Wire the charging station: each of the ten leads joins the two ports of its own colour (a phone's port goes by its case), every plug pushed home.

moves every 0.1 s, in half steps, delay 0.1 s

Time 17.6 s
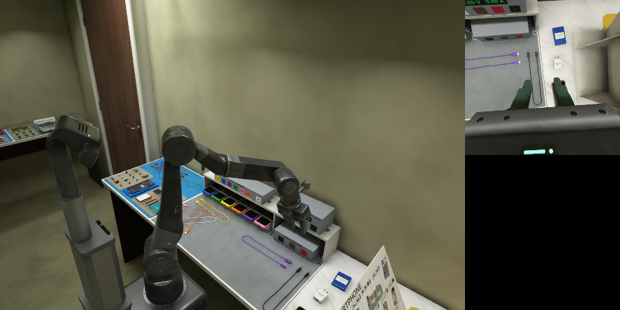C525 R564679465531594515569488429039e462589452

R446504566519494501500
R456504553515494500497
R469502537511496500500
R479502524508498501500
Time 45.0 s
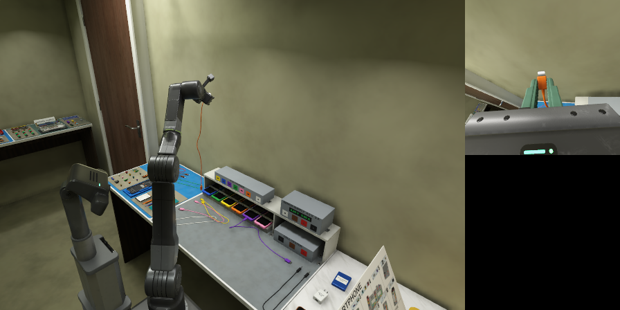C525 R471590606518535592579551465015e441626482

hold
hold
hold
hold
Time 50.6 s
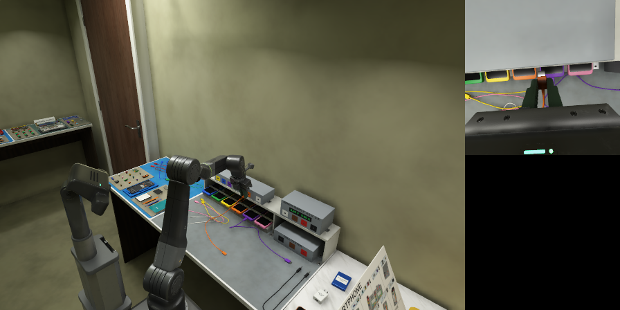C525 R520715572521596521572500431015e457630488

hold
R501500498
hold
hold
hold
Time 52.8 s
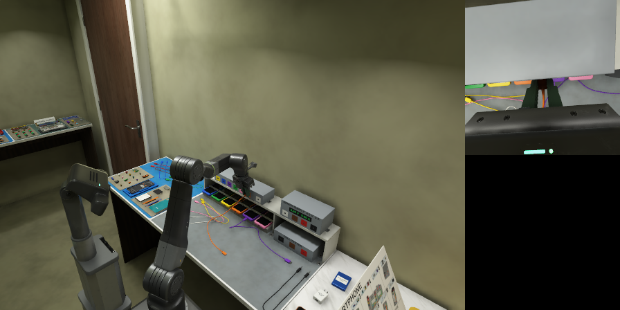C525 R523715575519596520572500430015e460632492

hold
hold
R503500499
R501500498503500497500
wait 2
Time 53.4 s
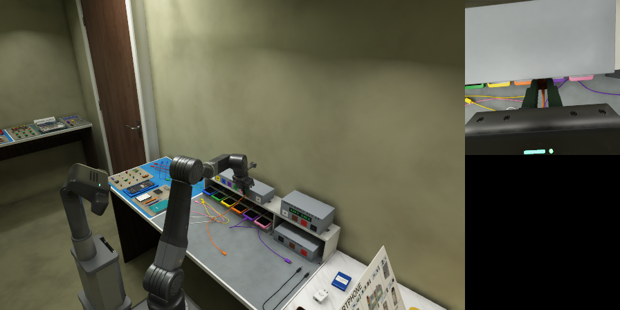C525 R523715575520595522572500430015e459632491

R502500496500500500510
R502500496500500500509
hold
hold
hold
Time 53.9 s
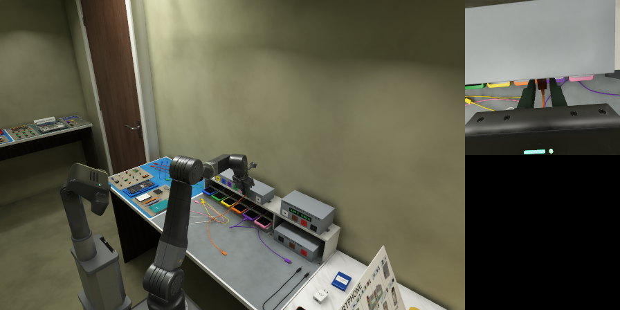C525 R523715575520596522572500430025e459632491

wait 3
R498498499
hold
R496496498
hold
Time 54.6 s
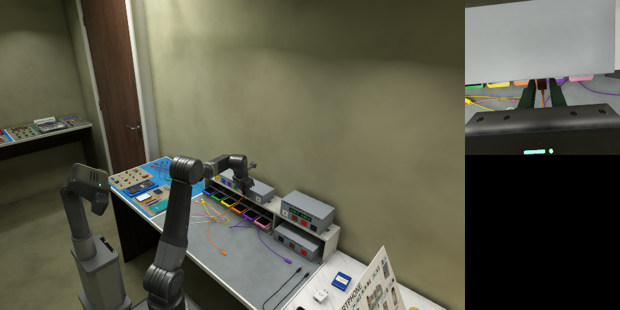C525 R523715575520596521572500430024e459632491

hold
hold
R489484489
R480468476500502500500
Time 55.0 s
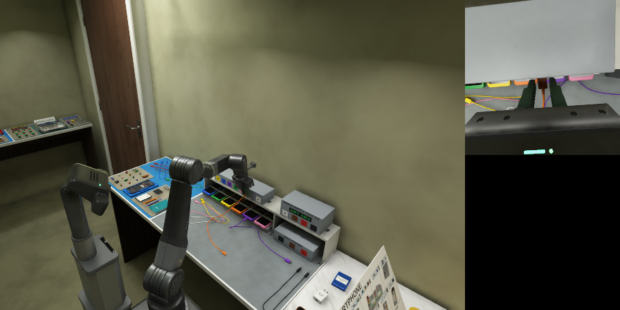C525 R522714575520596521572500430024e459631490

R473466456501516498500
R467476438501534498500
R466486427501546498500
R468498421502554496500
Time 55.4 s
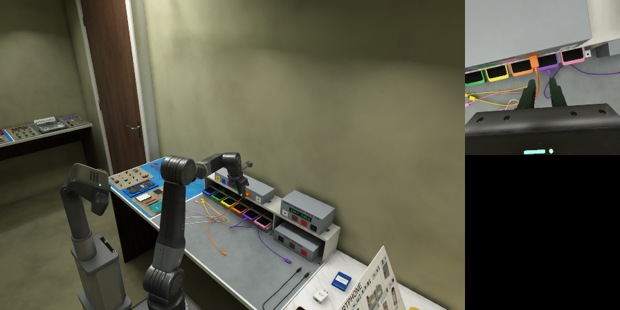C525 R516709564525595518558500419024e454627482

R468510421502558496500
R469516420502558496500
R471524420502558496500
R471536420500558496500
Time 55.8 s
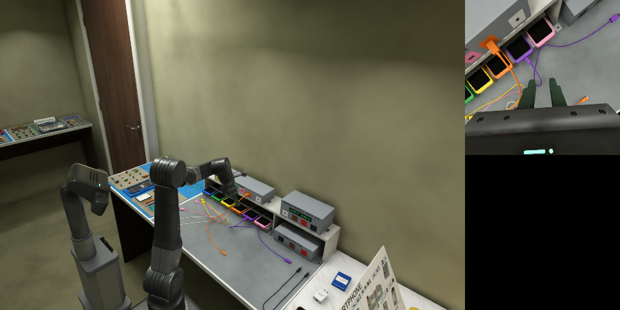C525 R509711547533594506518500402024e447623470

R471548420499558497500
R468558421499558497500
R470566422498560495500
R470572422498558495500
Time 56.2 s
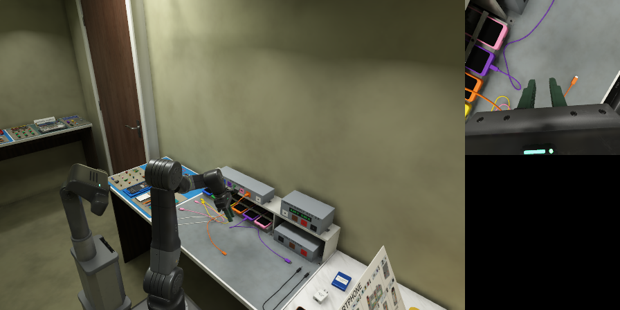C525 R502723529536593490474500403024e445622465

R472570427499552497500
R476564438498546499500
R481552448498540499500
R483542458498532499500
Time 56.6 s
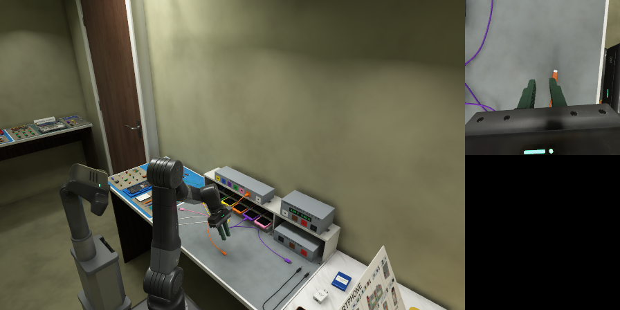C525 R497738515531592476440500420024e445623469

R487530469498522499500
R493518480500514500500
R498508490500506500500
R500502496500502500500
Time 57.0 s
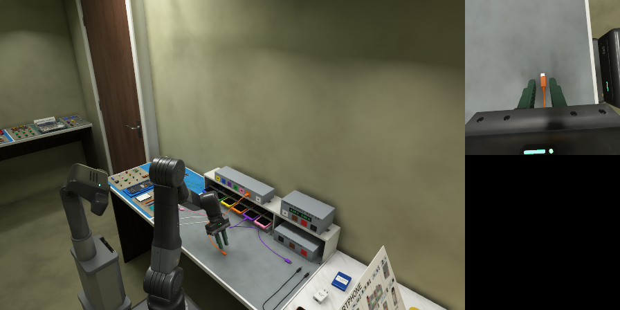C525 R495744509528592471428500430024e446623472

R498500499
hold
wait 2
R503500499
hold
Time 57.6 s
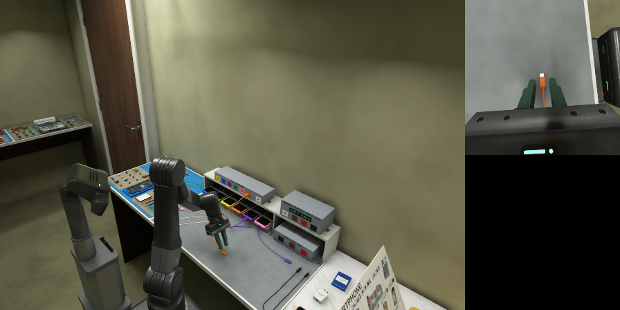C525 R494744509528592471428500431024e446624472

hold
hold
R500514500
R500526500501500498500
R500532500
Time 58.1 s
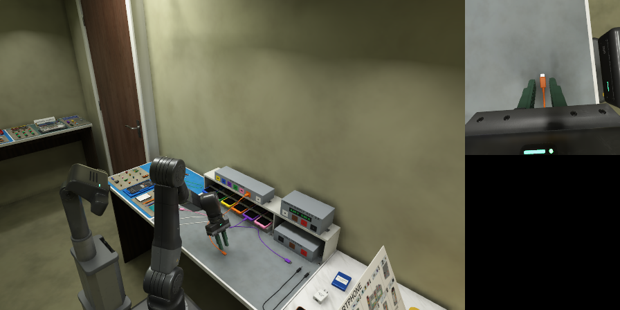C525 R495745509528592471428500431024e447624473

R500532500500502500500
R500528500500502500500
R498520499
hold
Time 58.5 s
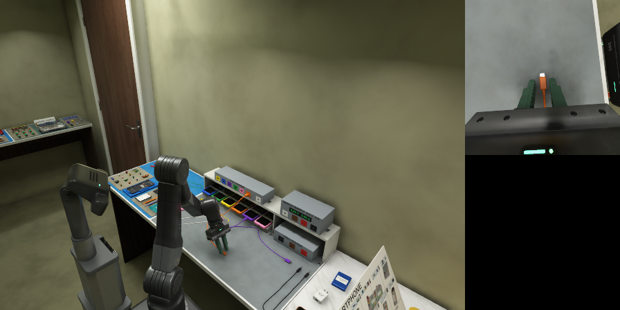C525 R495752509528591470427500431024e449626479

hold
hold
R501500498500500500476
hold
hold
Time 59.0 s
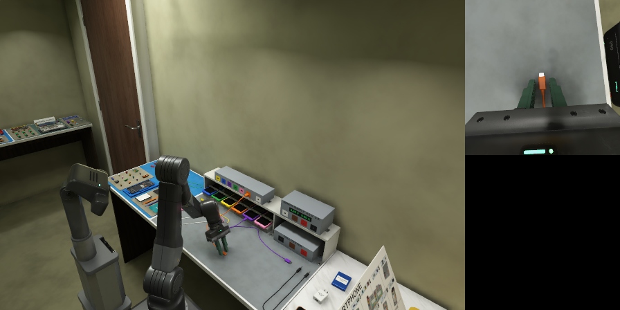C525 R495753509528591471427500431024e449626480

hold
hold
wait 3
R500478500
R500458504500496500500
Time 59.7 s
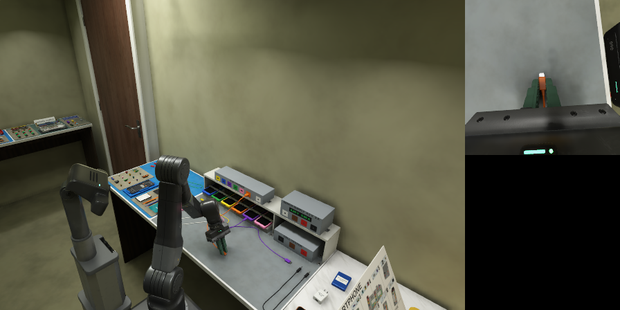C525 R495754509528591470427500431011e449626480

R501442524500480500500
R502432546498464499500
R503430564499452497500
R504434573501444498500
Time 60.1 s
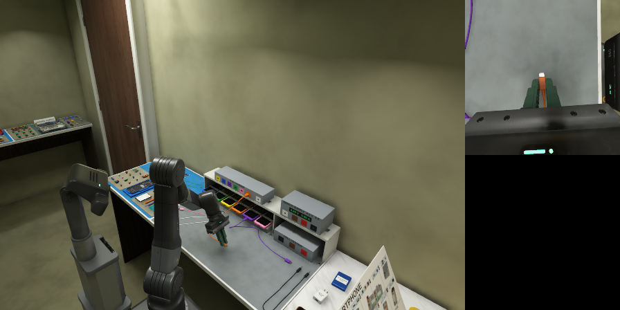C525 R495741514532591475438500421011e446623472

R505436576500442500500
R504436578499442497500
R504440578499442497500
R503446575501440498500
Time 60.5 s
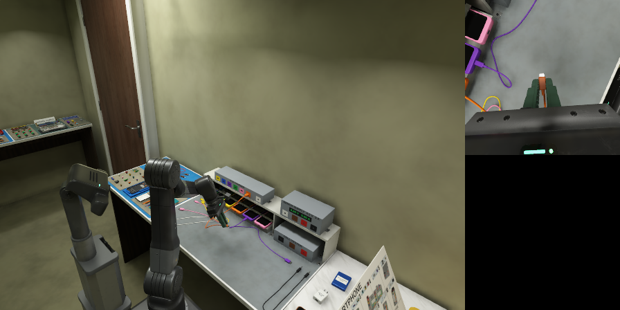C525 R496727531541590490478500403011e443622467

R505452576501440498500
R505458576501442498500
R503464575501444498500
R503468571501444498500
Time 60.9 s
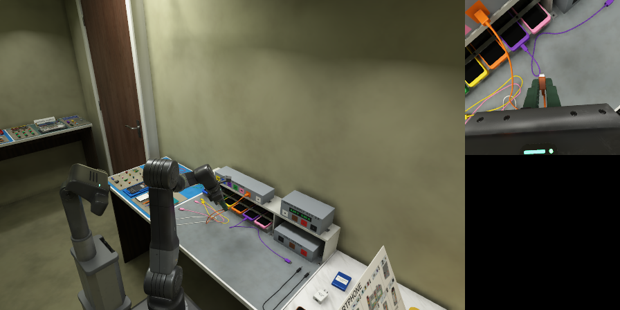C525 R496716549543590510523500403011e443622466

R504474562503450499500
R504484552503458499500
R502516538501470498500
R500552526500480500500
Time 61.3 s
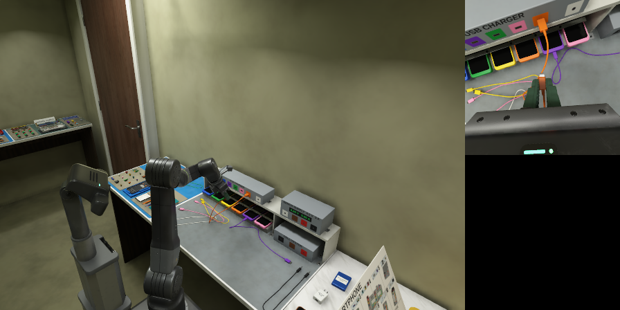C525 R497711563537589526557500418011e444623469

R500586520500484500500
R503604519500486500500
R505602519502488501500
R511590520502490501500
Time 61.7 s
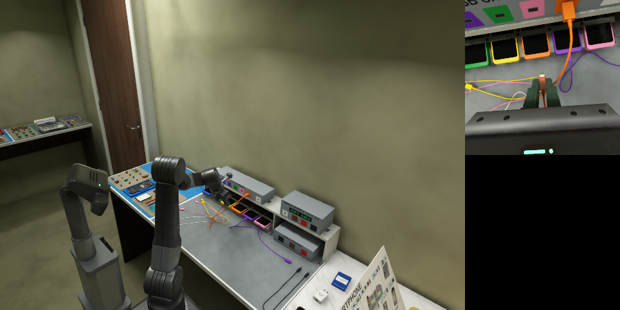C525 R497728568533589530568500427011e447626480

R519568523501492498500
R523546527
R523526523
R517514516
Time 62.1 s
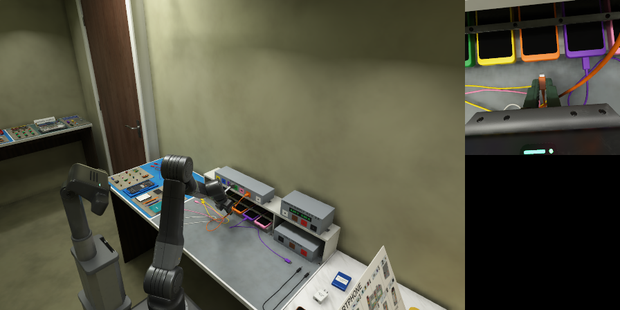C525 R501744574532589532572500431011e451632493

R508506508
hold
hold
hold
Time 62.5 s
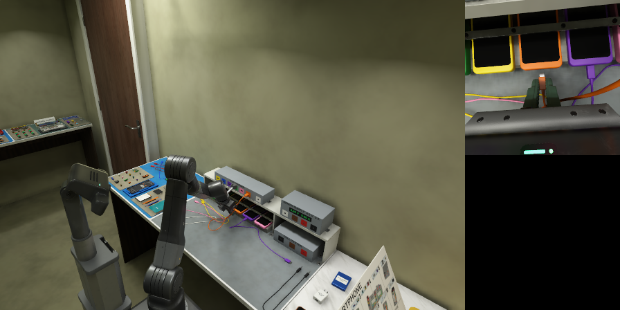C525 R504746577532589533572500431011e453633497

hold
R499496497
R500496496
hold
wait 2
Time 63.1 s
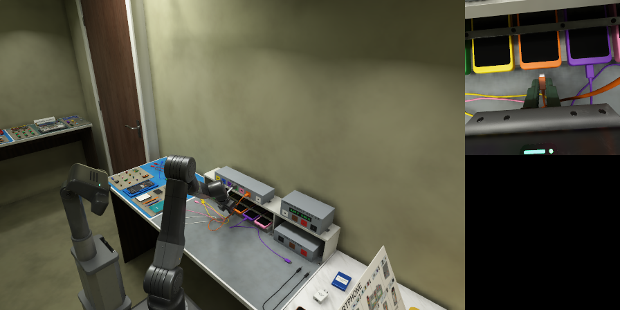C525 R504746576532589533572500431011e453633496

R500498500
R503498503
R505500504501500503500
R507500505
R508498506500500500500
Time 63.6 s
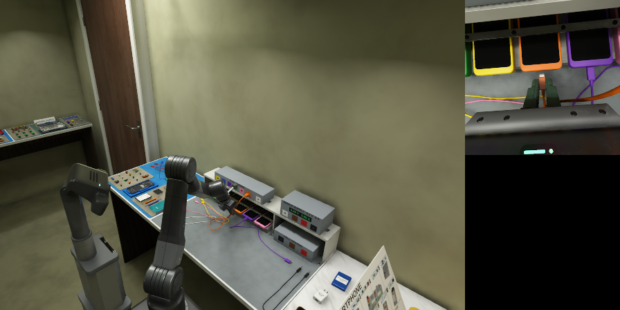C525 R504746577531589533572501431011e453634497

R507498505
R508498506
R509498508
R511498511
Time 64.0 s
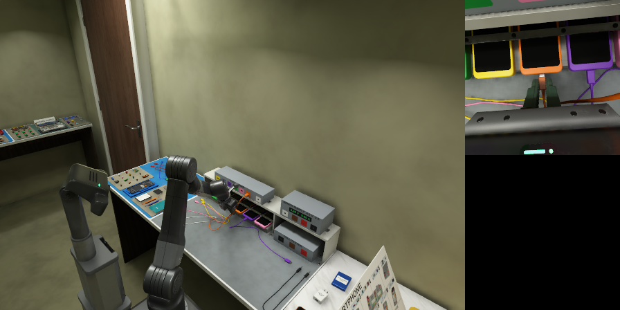C525 R505746578530590532572500431011e454634498

R512498512
R515498515
R514498513
R517498516
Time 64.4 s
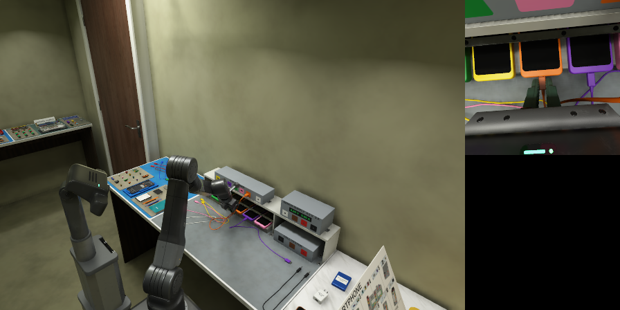C525 R506746579530590531572500431011e454635499

R502500501500500500500
R502500501503500497500
hold
hold
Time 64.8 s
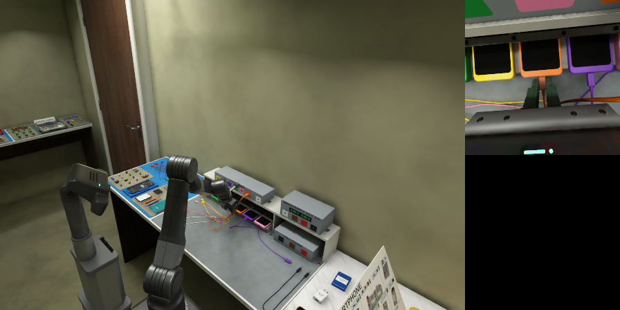C525 R506746579530590532572500431011e454635499

hold
hold
R502498501503500497500
R501498498
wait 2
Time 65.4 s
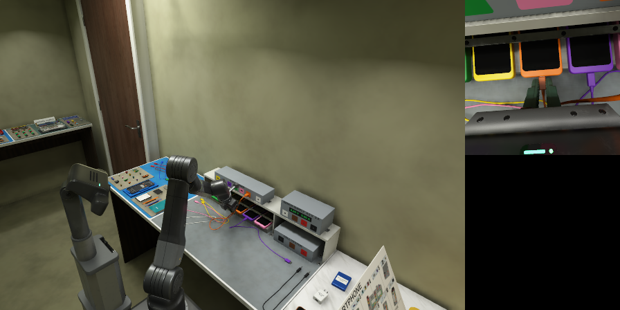C525 R506746579531589533572500431011e454634498

R501498498500500500513
hold
hold
hold
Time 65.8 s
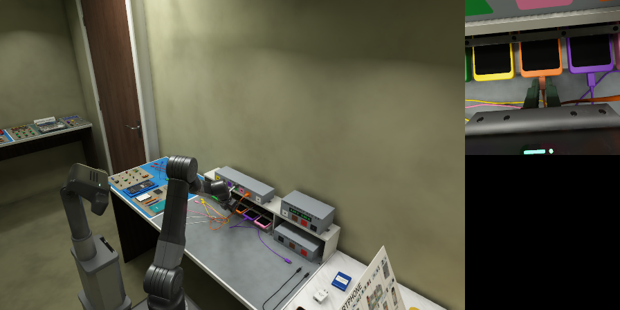C525 R506746579531590532572500431011e454635498

hold
hold
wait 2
R489484489
R483464480
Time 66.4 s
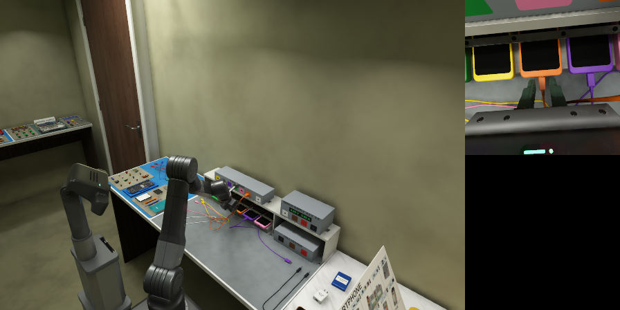C525 R506746579531589532572500431024e454635498

R484434476500502500500
R490412476500504500500
R500396480500506500500
R510388482499508502500
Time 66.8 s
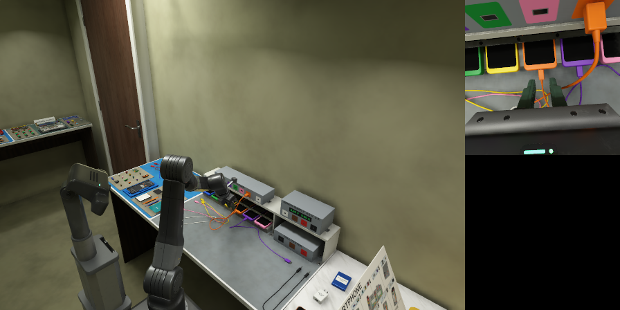C525 R503733575532589532571500430024e450629488

R526396470499518502500
R543412449497530503500
R561448428496540505500
R570484417496548505500
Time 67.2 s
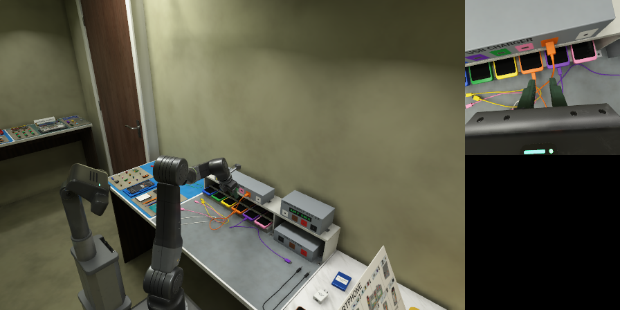C525 R509711568534590527561500420024e448625476

R575510410496552505500
R575526410498552506500
R573540414498550506500
R570550417498548506500
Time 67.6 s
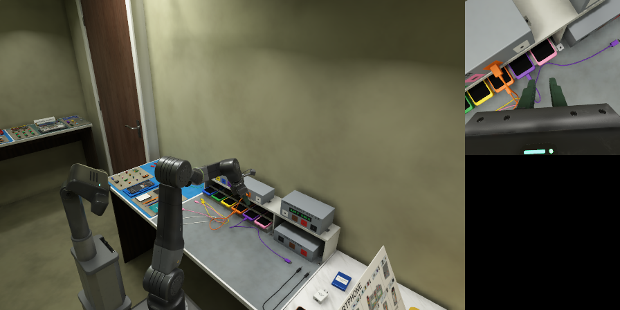C525 R525711549537592511527501404024e452624473

R569554418498548506500
R567552418500546504500
R567552418500546504500
R567552418500548504500
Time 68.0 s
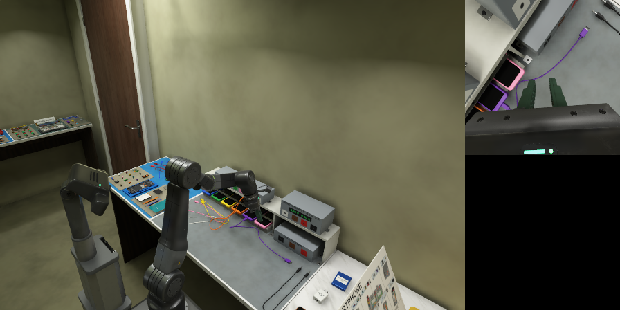C525 R542724528533594496486501401024e463627477

R568552420502546505500
R566550421502544505500
R559546427500542504500
R553542436501538503500
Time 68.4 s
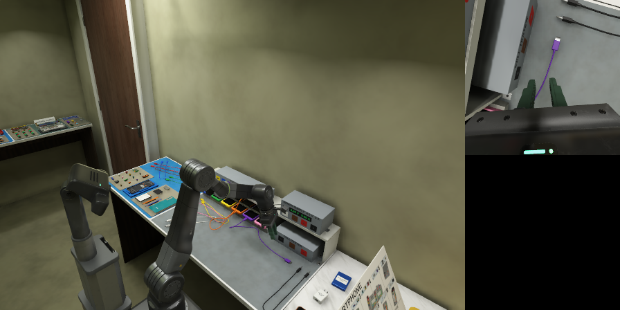C525 R556734513527596487456500410024e473631479

R544534447502530501500
R534526456502524501500
R524516469502518501500
R515510480502512501500
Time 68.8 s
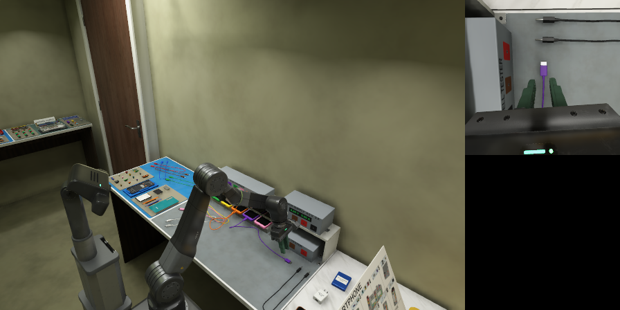C525 R566742501521596483435500424024e484636479

R504504491
hold
R498498499
hold
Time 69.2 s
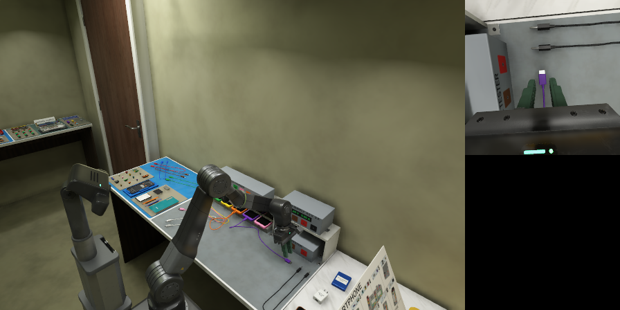C525 R568744498519597482431500427024e486637479

hold
hold
R497500501
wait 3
R498510499499502502500
R500524500
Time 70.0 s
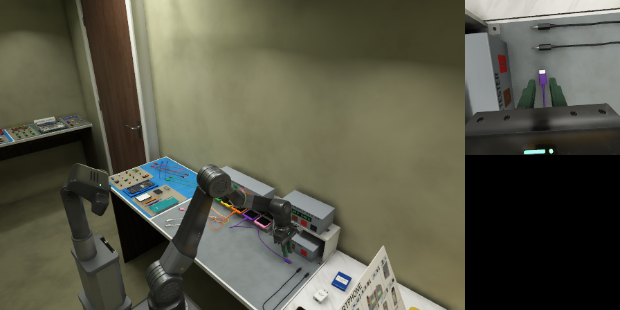C525 R568744498519596482432500427024e486637479

R500534500
R498532499500502500500
R496526498
R498518499
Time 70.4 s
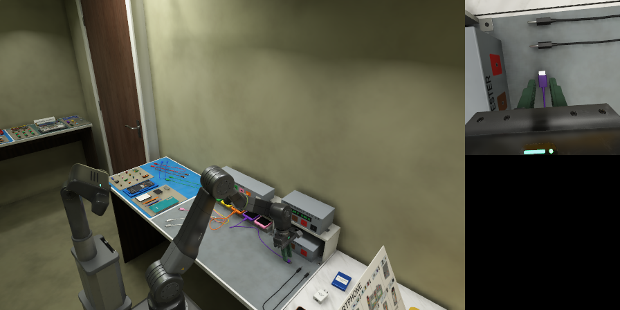C525 R568751498518597482430499428024e489639481

R498508499
hold
hold
R498498499500500500476
hold
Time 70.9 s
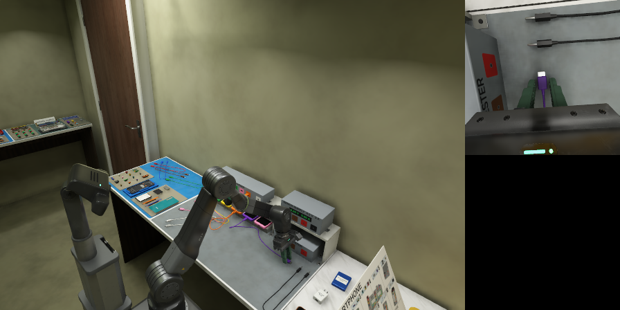C525 R568754498518597481430499428024e490640482

hold
hold
hold
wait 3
R497478501
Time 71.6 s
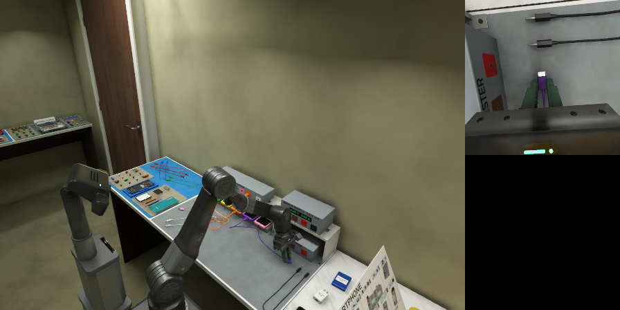C525 R568754498518597481430499428015e490640482

R491458501501498498500
R463450500501490498500
R434450498500482500500
R408452498500474500500
